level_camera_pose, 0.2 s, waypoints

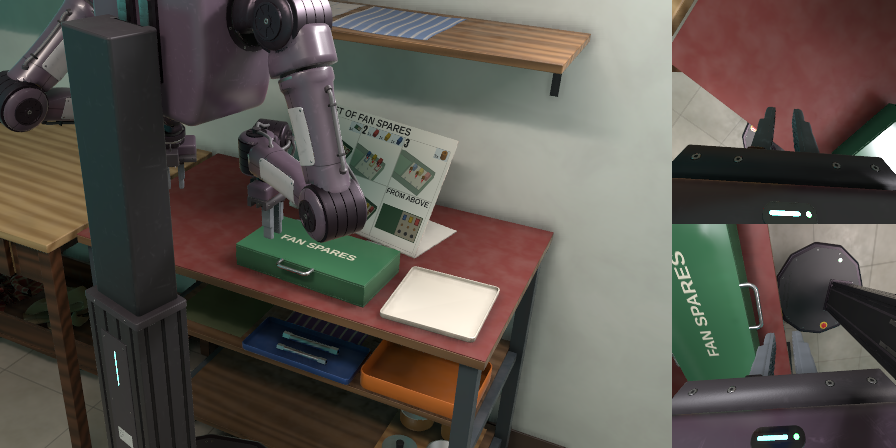R -110 752 1402, 0 100 0, -50 0 -87, 20. L -363 762 1646, -3 98 21, 99 0 16, 20. Base. Camera 1702, 1 46 89, 100 -3 0
R472688600500600500450500413020 L409691661497598521599500516020 B500500500

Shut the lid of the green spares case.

R472688601
